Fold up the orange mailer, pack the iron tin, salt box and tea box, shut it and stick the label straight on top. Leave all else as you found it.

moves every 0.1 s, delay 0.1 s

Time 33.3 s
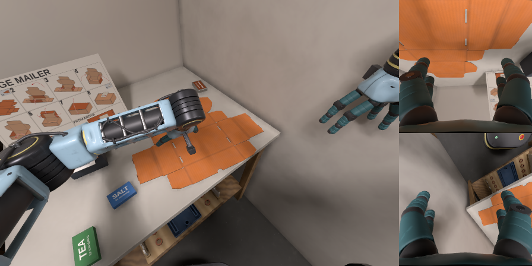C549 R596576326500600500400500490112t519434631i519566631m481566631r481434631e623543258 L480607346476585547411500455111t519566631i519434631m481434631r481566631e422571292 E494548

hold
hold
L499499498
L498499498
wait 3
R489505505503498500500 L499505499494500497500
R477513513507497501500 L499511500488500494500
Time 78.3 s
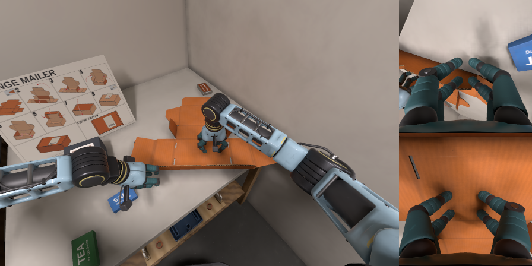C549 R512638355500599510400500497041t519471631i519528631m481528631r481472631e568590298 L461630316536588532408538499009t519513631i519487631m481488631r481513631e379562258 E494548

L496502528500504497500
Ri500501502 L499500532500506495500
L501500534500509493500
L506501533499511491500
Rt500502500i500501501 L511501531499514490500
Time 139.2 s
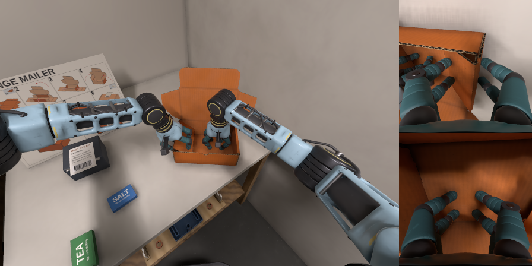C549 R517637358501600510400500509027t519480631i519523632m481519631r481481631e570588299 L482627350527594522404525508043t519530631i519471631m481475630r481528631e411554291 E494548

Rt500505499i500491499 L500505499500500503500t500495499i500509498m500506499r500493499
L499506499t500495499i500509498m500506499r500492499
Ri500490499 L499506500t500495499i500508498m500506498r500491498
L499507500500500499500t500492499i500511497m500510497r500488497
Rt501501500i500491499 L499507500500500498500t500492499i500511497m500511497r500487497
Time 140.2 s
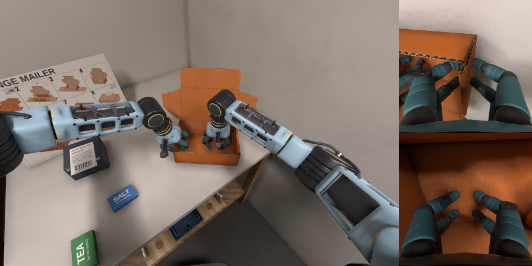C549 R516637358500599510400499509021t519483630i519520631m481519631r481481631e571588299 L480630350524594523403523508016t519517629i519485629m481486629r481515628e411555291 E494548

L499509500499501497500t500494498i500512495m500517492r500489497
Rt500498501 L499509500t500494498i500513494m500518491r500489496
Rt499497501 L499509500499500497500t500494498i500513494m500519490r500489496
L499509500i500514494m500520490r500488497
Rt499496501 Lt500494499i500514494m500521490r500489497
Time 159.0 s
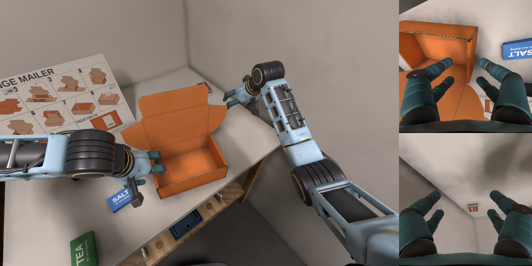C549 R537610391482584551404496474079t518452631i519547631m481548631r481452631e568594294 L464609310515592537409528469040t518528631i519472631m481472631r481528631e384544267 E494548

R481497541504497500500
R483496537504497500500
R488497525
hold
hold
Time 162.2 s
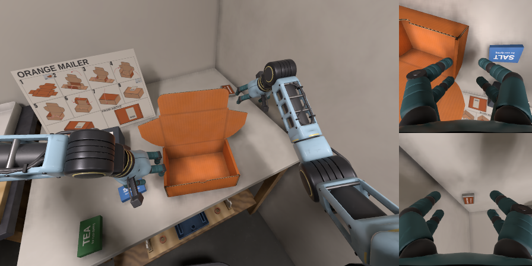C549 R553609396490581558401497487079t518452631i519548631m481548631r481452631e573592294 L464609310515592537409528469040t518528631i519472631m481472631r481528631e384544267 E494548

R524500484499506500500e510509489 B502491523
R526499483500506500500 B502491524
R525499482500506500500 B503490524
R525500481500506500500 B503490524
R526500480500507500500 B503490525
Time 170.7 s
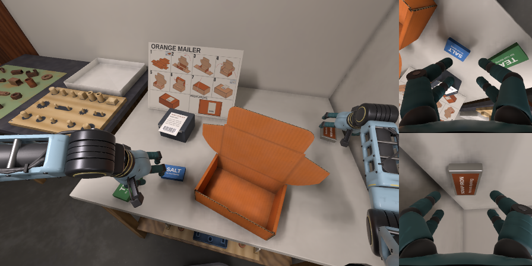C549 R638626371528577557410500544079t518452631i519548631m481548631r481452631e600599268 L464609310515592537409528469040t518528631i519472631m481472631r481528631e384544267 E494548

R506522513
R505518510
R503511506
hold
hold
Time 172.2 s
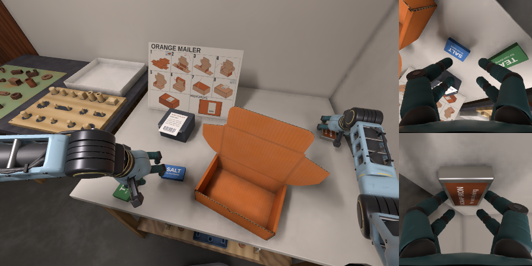C549 R641635378528577558410500544053t518466631i519536632m481526631r481474631e597597275 L464609310515592537409528469040t518528631i519472631m481472631r481528631e384544267 E494548

Rm500475487r500525487
Rt500533489i500453480m500485492r500515492
R499497498t500532489
R496489493
R493480487
R491473482
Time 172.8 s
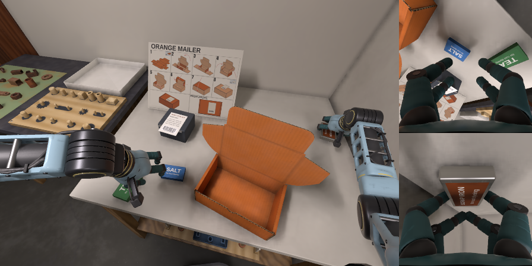C549 R641634377528577558410500544051t518468630i519535631m481506624r481495624e597597274 L464609310515592537409528469040t518528631i519472631m481472631r481528631e384544267 E494548

R491471480
R493477484
hold
R497493496500500500500
hold
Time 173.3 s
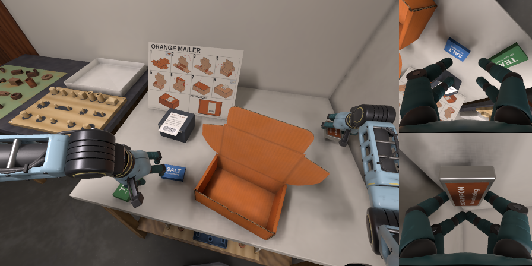C549 R638625371528577558410500544051t518468630i519535631m481506624r481495624e600599268 L464609310515592537409528469040t518528631i519472631m481472631r481528631e384544267 E494548

hold
hold
R499486498
R498474497e501496504
R494461489
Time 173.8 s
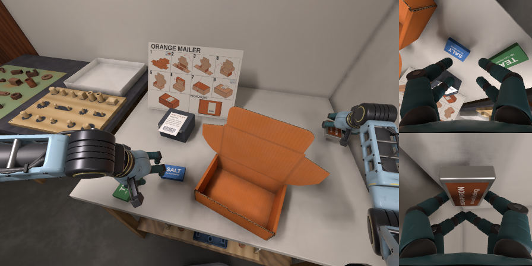C549 R638624371528577558410500544051t518468630i519535631m481506624r481495624e600599268 L464609310515592537409528469040t518528631i519472631m481472631r481528631e384544267 E494548

R489456479
R482461465
R476470454500501500500
R471480447
R470484444e495519462
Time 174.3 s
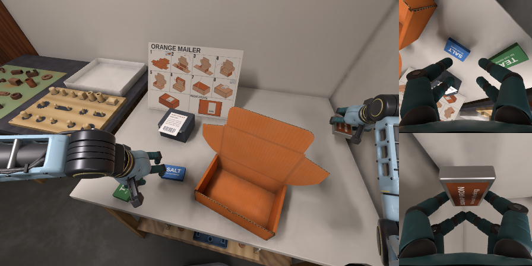C549 R632610360529576558410500544051t518468630i519535631m481506624r481495624e602600262 L464609310515592537409528469040t518528631i519472631m481472631r481528631e384544267 E494548

R469486443
R469486443
R469486442499501500500
R470487443
R474488449
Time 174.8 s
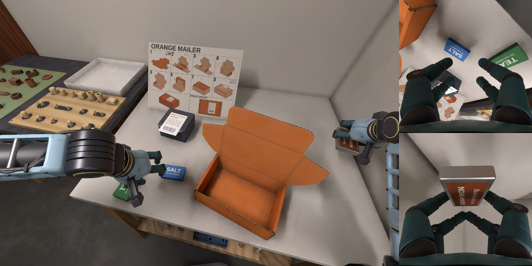C549 R620604339529576558411500545051t518468630i519535631m481506624r481495624e599607247 L464609310515592537409528469040t518528631i519472631m481472631r481528631e384544267 E494548

R478490458
R485493472
hold
hold
hold
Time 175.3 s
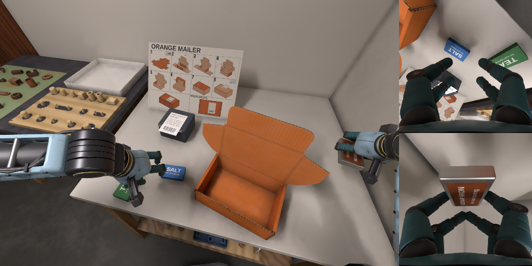C549 R614601326530576558411500545051t518468630i519535631m481506624r481495624e596610237 L464609310515592537409528469040t518528631i519472631m481472631r481528631e384544267 E494548

hold
R500499498
R499499499
R499499501 B499500499
R498499503 B499501497
R497499505500499500500 B498502495
R496499507 B498503494
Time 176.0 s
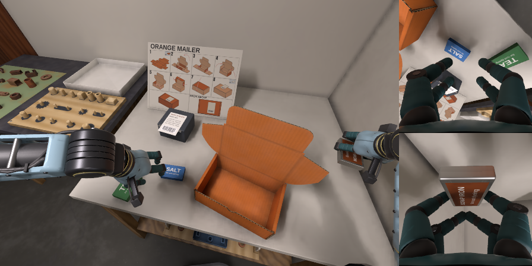C549 R613601326529577557411500545051t518468630i519535631m481506624r481495624e596610238 L464609310515592537409528469040t518528631i519472631m481472631r481528631e384544267 E494548

R495498510500498500500 B497503493
R494498512500498500500 B496503491
R494499515500497500500 B495504489
R493499517501497500500 B495505488
R491498519501496500500e501498517 B495505487
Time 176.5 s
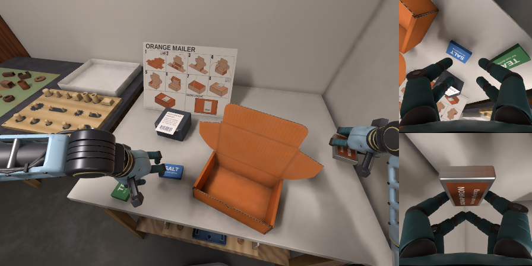C549 R611601331528577558410501543051t518468630i519535631m481506624r481495624e597609242 L464609310515592537409528469040t518528631i519472631m481472631r481528631e384544267 E494548

R490498521501496500500 B494505485
R490498523500496500500 B493506484
R489499525500496500500 B493507483
R487498526500495500500 B493507482
R485498528500495500500 B492508480
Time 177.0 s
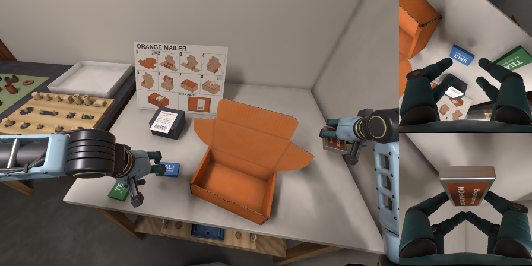C549 R608601341525577559408501538051t518468630i519535631m481506624r481495624e599608249 L464609310515592537409528469040t518528631i519472631m481472631r481528631e384544267 E494548

R484498530500494500500 B491508479
R483498530501494501500 B491508478
R483498531501494501500 B491508478
R482499533501494501500 B491509477
R480499534501493500500 B490509477
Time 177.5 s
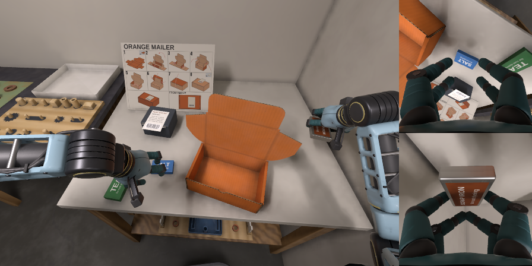C549 R602601353520577561405500531051t518468630i519535631m481506624r481495624e599604259 L464609310515592537409528469040t518528631i519472631m481472631r481528631e384544267 E494548

R478498534501493500500 B490510476
R477498534501493500500 B490510475
R476498535500493500500 B490510475
R475498536500493500500 B489510475
R475498535500493500500 B489510474
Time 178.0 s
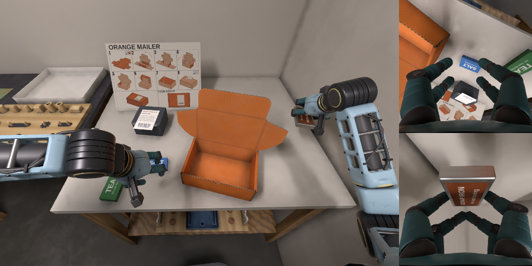C549 R593602367515577562403500523051t518468630i519535631m481506624r481495624e597601270 L464609310515592537409528469040t518528631i519472631m481472631r481528631e384544267 E494548

R474498534501493500500 B490510474
R473497534501493500500 B490510474
R472498534501493501500 B490510474
R472498533501493501500 B489510474
R472498532501493501500 B489509475
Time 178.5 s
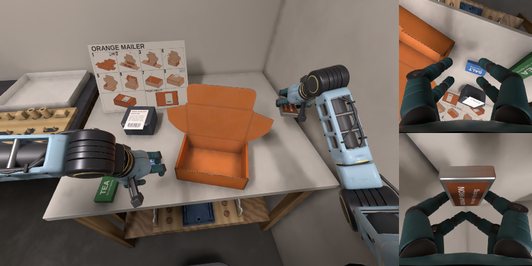C549 R583601382509577563401500514051t518468630i519535631m481506624r481495624e591597281 L464609310515592537409528469040t518528631i519472631m481472631r481528631e384544266 E494548

R472498531501493500500 B490509476
R471498530501493500500 B490509476
R471498529500493500500 B490510476
R470498528501493500500 B491509477
R471497526501494500500 B491509478
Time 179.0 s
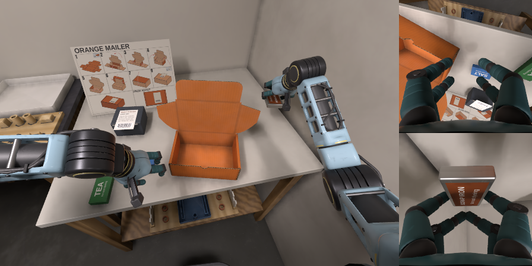C549 R573602394503577564400500505051t518468630i519535631m481506624r481495624e584592291 L464609310515592537409528469040t518528631i519472631m481472631r481528631e384544266 E494548

R472498525501494500500 B491508478
R473498523500494500500 B491508479
R474498521500494500500 B492508480
R474498520500495500500 B493507482
R476498519501495500500 B493507483
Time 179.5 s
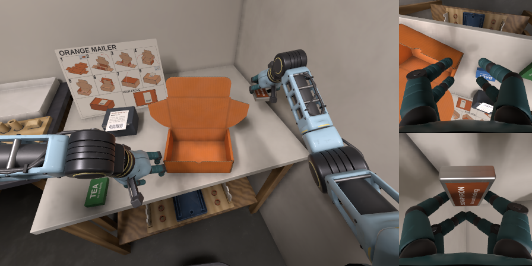C549 R562601404498577564400500497051t518468630i519535631m481506624r481495624e576586298 L464609310515592537409528469040t518528631i519472631m481472631r481528631e384544267 E494548

R477498517501495500500 B493506484
R479498515 B494506484
R480498513501496501500 B495505486
R482499512500496501500 B495505488
R483499511 B495504489
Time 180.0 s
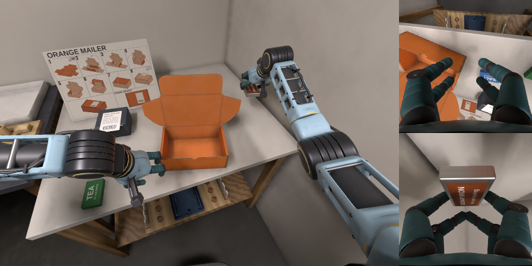C549 R554601412494576564400500491051t518468630i519535631m481506624r481495624e569579303 L464609310515592537409528469040t518528631i519472631m481472631r481528631e384544267 E494548

R486498508500497500500 B496503490
R488498506 B497503492
R491498505500498500500 B497503494
R492498504 B498502495
R494498502t501531490i499453479
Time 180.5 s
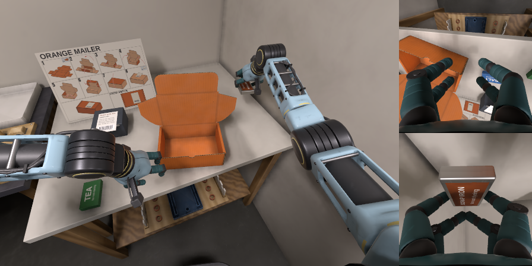C549 R549601415492577564401500487051t518468630i519535631m481506624r481495624e564573305 L464609310515592537409528469040t518528631i519472631m481472631r481528631e384544267 E494548

hold
hold
hold
hold
R502496485 L496499503498493499500t500508500i500493500m500492500r500508500
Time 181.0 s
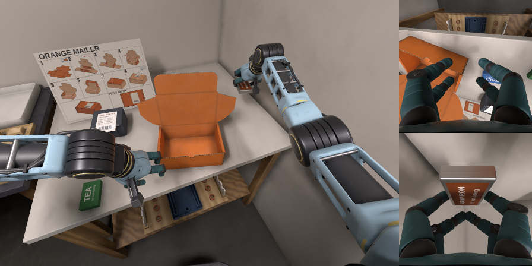C549 R548601416492577564401500487051t519468630i519535631m481506624r481495624e562571306 L464609310515592537409528469040t518528631i519472631m481472631r481528631e384544267 E494548

R503493470 L491500508496485498500t500516500i500484500m500484500r500516500
R506490452 L485500514494475497500
R507489438 L480500517492468497500
R507489430500501500500 L477500520491464496500i500496500m500496500
R507491426 L476500521490462496500
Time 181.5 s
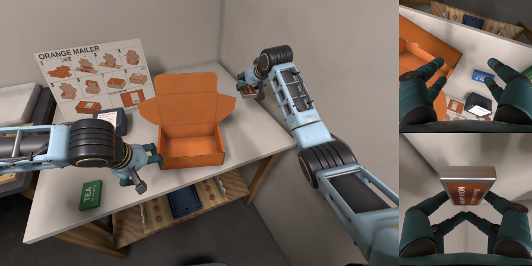C549 R549598402492576564401500488051t519468630i519535631m481506624r481495624e570584299 L459609314509594533422527444070t518544631i519457631m481457631r481543631e384545267 E494548

R507494425 L476501522490462496500e504497506
R507497425 L476500522491462496500
R506499425 L475500523491462496500
R502500426e521524461 L475500522491461496500
R491500428e512522466 L475500522490461496500
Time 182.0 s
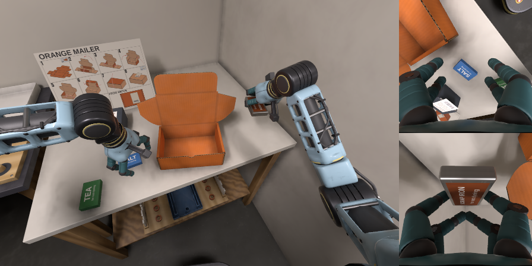C549 R552596373492576565401500488051t519468630i519535631m481506624r481495624e583598284 L449610323500598522463521410072t518544631i519456631m481456631r481544631e386544269 E494548

R479501433499501500500 L475500522490462496500
R462504446 L475500523490462496500
R448508461 L475502523491462496500
R437513479 L475507522491462496500
R431516492499501500500 L476515520492464496500
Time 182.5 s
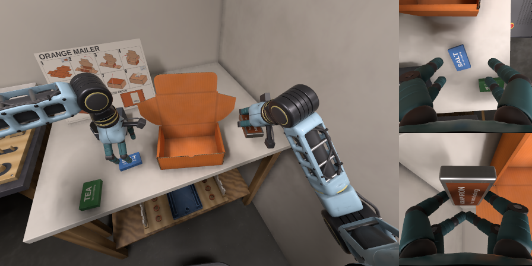C549 R540598352493576565401500489051t519468630i519535631m481506624r481495624e585606274 L439610333498600507515507401072t518544631i519456631m481456631r481544631e388545273 E494548

R429517500 L483524515494474497500e507510509
R429517502 L490531508e506511508
R430518503e452501513 L496525502e504507505
R433522503
R448532505
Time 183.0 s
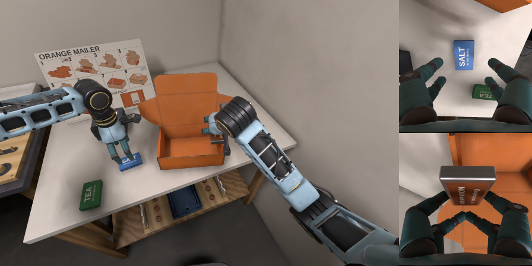C549 R513606352495577564400501491051t519468630i519535631m481506624r481495624e569607280 L434620337500600499542499409072t518544631i519456631m481456631r481544631e391549275 E494548

R466541506
R484545505500500501500
R495544503
R499541501
R501539500t499531490i501453479
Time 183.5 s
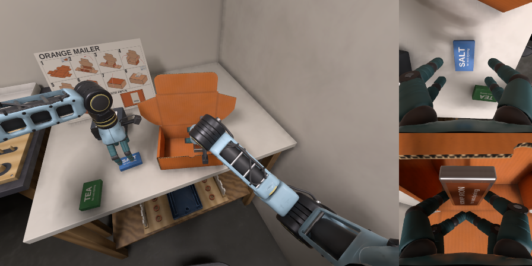C549 R501621354495577564400500491051t519468630i519535631m481506624r481495624e561609279 L434620337500600500542500409072t518544631i519456631m481456631r481544631e391549275 E494548

R501534499i501453479
R501528499i502453479
R501518499i502453479
Rt500524494i501463487m500489494r500511494
R502503499t500508499i501487498m500496498r500504498
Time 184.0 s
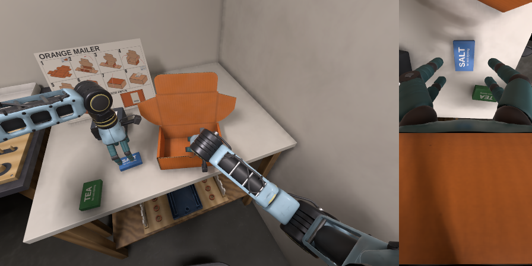C549 R501633355494576564400500491051t518468630i519535631m481506624r481495624e563612275 L434620337500600500542500409072t518544631i519456631m481456631r481544631e391549275 E494548

Rt500499500i500501500m500501500r500499500
Rt500497500i500503500m500503500r500497500
Rt500495500i500504500m500504500r500496500
Rt500487500i500512500m500526505r500473505
Rt500490500m500528506r500471506
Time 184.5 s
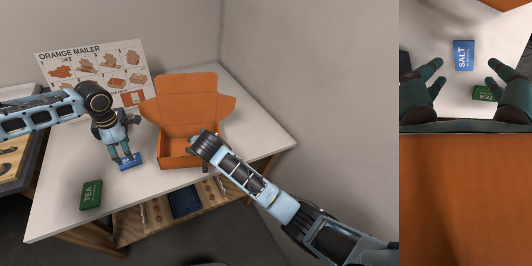C549 R501634355494576564400500491060t518463631i519540631m481510625r481491625e563612274 L434620337500600500542500409072t518544631i519456631m481456631r481544631e391549276 E494548

Rt500497500i500504499m500525504r500474504
Ri500496500m500515502r500485502
Ri500494500r500492501
R500497499
R500484499t500501500m500502500r500498500
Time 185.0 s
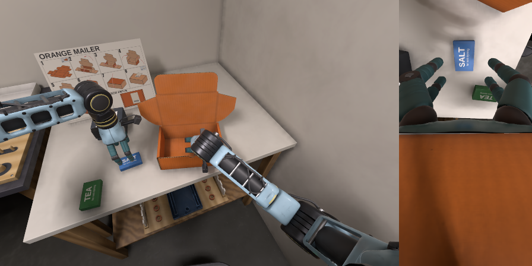C549 R501634355494577564400500491070t518458631i519543631m481540631r481460631e563612274 L434620337500600500542500409072t518544631i519456631m481456631r481544631e391549276 E494548

R500468498
R501456497m500501500r500499500
R501450496
R501449495
R501450494
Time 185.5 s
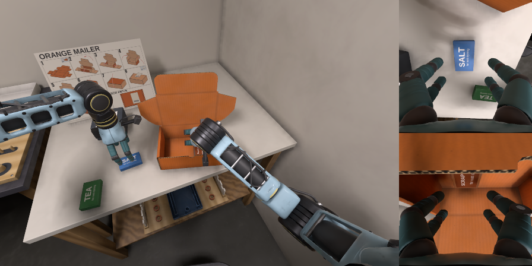C549 R501620354494576564400500491068t518458631i519542631m481541631r481459631e562610278 L434620337500600500542500409072t518544631i519456631m481456631r481544631e391549276 E494548

R501463495
hold
hold
hold
hold
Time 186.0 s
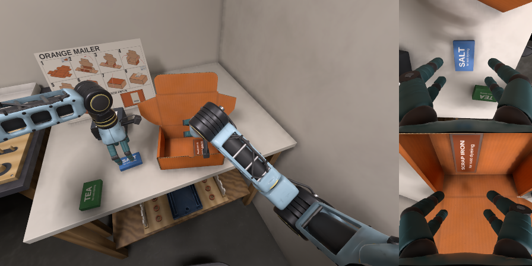C549 R501609353494577564400500491068t518458631i519542631m481541631r481459631e560607282 L434620337500600500542500409072t518544631i519456631m481456631r481544631e391549276 E494548

R501499499
hold
hold
R502500499
hold
R502500499
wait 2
L500513500500499500500
L499525501500498500500
